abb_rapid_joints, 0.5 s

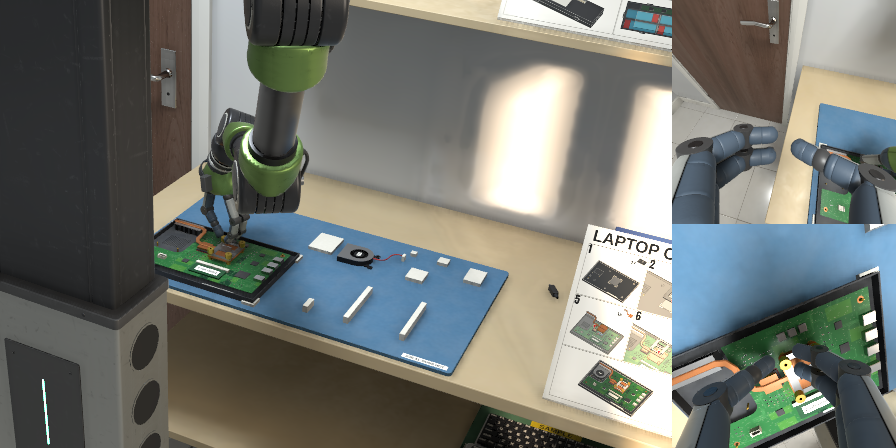R joints -36 21 65 21 -63 136, 503 111 898, -4 -15 -99, -27 -95 16, 19, tips 0 -18 145, 12 17 146, -12 18 147. L joints 42 -13 129 57 -96 58, 461 371 1117, 71 15 -68, 18 -98 -2, 12, tips 0 15 129, 12 -14 130, -12 -14 131. Torso joints 785. Base. Camera -997 -737 1854, 82 33 -47, 41 -91 7
T_ROB_R: MoveAbsJ [-35.8,21.0,65.3,21.1,-62.8,135.7], vmax, fine, tool0;
T_ROB_R: g_MoveTo 18.8;
T_ROB_R: Set_thumb [0.0,-18.3,144.9];
T_ROB_R: Set_index [11.5,17.4,146.3];
T_ROB_R: Set_middle [-11.5,17.6,146.9];
T_ROB_L: MoveAbsJ [42.0,-12.6,129.2,56.6,-96.3,57.7], vmax, fine, tool0;
T_ROB_L: g_MoveTo 12.5;
T_ROB_L: Set_thumb [0.0,15.2,129.3];
T_ROB_L: Set_index [11.5,-14.4,130.1];
T_ROB_L: Set_middle [-11.5,-14.3,130.5];
Set_torso [785.4];
Set_base [0.0,0.0,0.0];

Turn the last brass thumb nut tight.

T_ROB_R: MoveAbsJ [-32.4,13.2,78.0,35.8,-70.9,101.4], vmax, fine, tool0;
T_ROB_R: g_MoveTo 14.2;
T_ROB_R: Set_thumb [0.0,-18.2,145.6];
T_ROB_R: Set_index [11.5,17.2,147.0];
T_ROB_R: Set_middle [-11.5,15.8,147.0];
T_ROB_L: MoveAbsJ [41.9,-12.6,129.3,56.6,-96.3,57.7], vmax, fine, tool0;
T_ROB_L: Set_thumb [0.0,14.5,129.1];
T_ROB_L: Set_index [11.5,-14.5,130.1];
T_ROB_L: Set_middle [-11.5,-13.7,130.4];
Set_base [-0.1,0.0,0.0];
